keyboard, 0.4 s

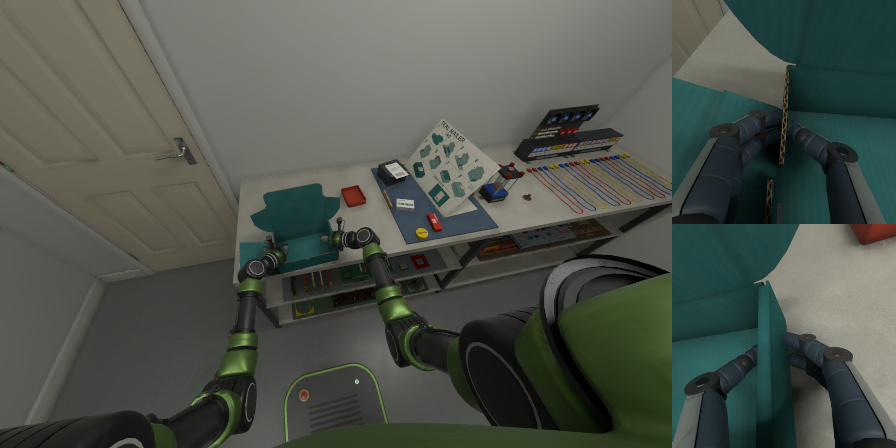R -20 815 574, -29 71 64, 95 15 26, 20, tips 0 -29 144, 12 7 147, -12 11 143. L -256 815 518, -21 61 76, 96 0 26, 0, tips 0 6 143, 12 -8 145, -12 -8 146. Base. Head -12 52. Camera 844, 0 79 62, 100 0 0

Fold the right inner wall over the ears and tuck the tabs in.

R> a5 f5 i2 l12 x13 thumb 0 -6 2 index 0 1 1 middle 0 3 1
